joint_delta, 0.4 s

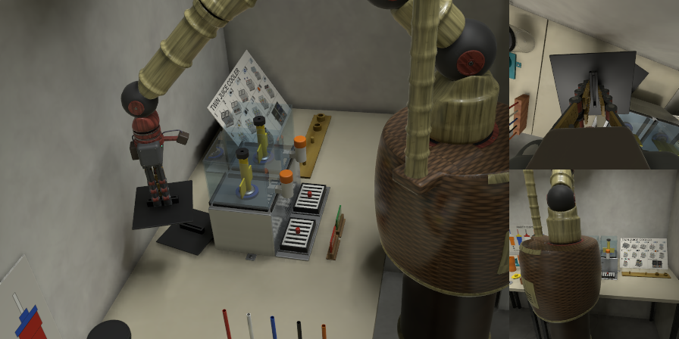R joints -53 43 26 66 0 44 -8, 459 571 265, 1 1 -100, 87 -48 0, 16. Torso joints 504. Base. Camera -694 975 1164, 70 -41 -58, -57 -82 -10

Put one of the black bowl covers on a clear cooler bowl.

R524405493560498548367493 B500500500
